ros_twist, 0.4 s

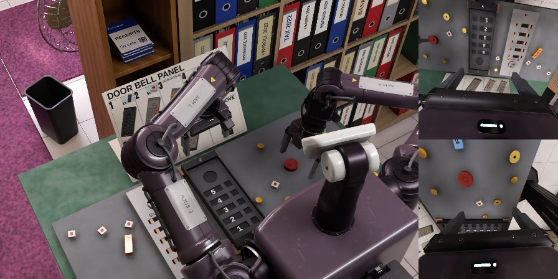R 407 -251 137, -3 25 -97, -100 -9 1, 110. L 512 -4 282, 0 0 -100, 0 100 0, 110. Base. Camera -305 503 1441, 54 -34 -77, -54 -84 0

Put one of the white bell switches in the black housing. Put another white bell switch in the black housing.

right_twist: {linear: {x: 0.027, y: -0.020, z: 0.000}, angular: {x: -0.32, y: -0.13, z: 0.62}}
right_gripper: {position: 0.110}
left_twist: {linear: {x: 0.000, y: 0.000, z: 0.000}, angular: {x: 0.00, y: 0.00, z: 0.00}}
left_gripper: {position: 0.110}
cmd_vel: {linear: {x: 0.000, y: 0.000}, angular: {z: 0.000}}
